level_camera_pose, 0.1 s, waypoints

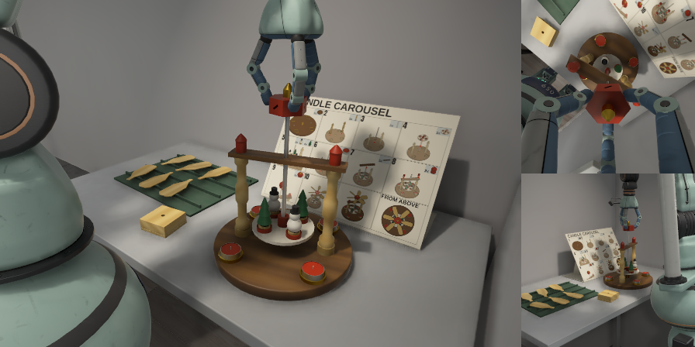R 45 101 533, 0 100 0, 94 0 -33, 49, tips 0 -33 146, 29 16 146, -29 16 146. Base. Camera 399, 0 40 92, 100 -1 0
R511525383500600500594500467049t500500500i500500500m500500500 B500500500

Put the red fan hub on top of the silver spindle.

R511526383500600501594500467035t500514495i482490493m518489493 B499500500
